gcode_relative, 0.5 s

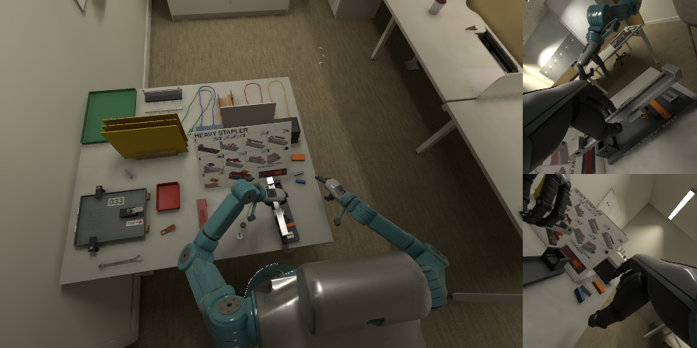R 449 -173 993, 40 14 -91, 85 31 42, 56, tips 15 -2 125, 15 96 125, 6 43 74. L 412 33 993, 2 -15 -99, -10 98 -15, 20, tips 15 -29 124, 22 -64 125, 5 -65 125. Base. Camera 113 192 1966, 41 -11 -91, -16 -99 5

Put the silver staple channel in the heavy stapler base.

T1 G91 G1 X0.0 Y0.0 Z0.0 A0.0 B0.0 C0.0 S56.0
T2 G91 G1 X2.0 Y-33.5 Z-47.8 A-0.9 B-0.2 C0.0 S4.9
